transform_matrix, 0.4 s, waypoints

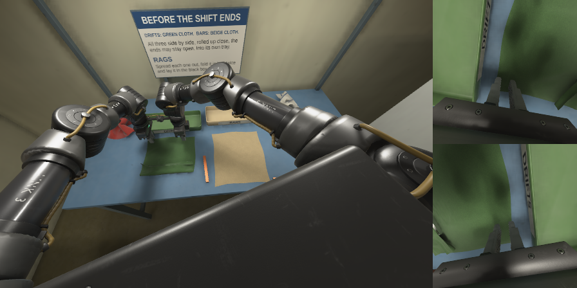R 605 -41 28, 0 0 -100, 95 -30 0, 18. L 658 120 27, 0 0 -100, -95 30 0, 18. Base. Head -23 57. Camera 115 -27 669, 50 -21 -84, -39 -92 0
right matrix: 0.297 0.955 0.000 0.605 0.955 -0.297 0.000 -0.041 0.000 0.000 -1.000 0.028; gripper: 0.018
left matrix: -0.298 -0.955 0.001 0.658 -0.955 0.298 0.001 0.120 -0.001 0.000 -1.000 0.027; gripper: 0.018
base: 0.000 0.000 0.000
head: -0.401 1.001

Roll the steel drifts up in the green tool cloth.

right matrix: 0.297 0.955 0.000 0.607 0.955 -0.297 0.000 -0.043 0.000 0.000 -1.000 0.017
left matrix: -0.299 -0.954 0.003 0.666 -0.954 0.299 0.002 0.117 -0.003 -0.002 -1.000 0.017
head: -0.399 1.001
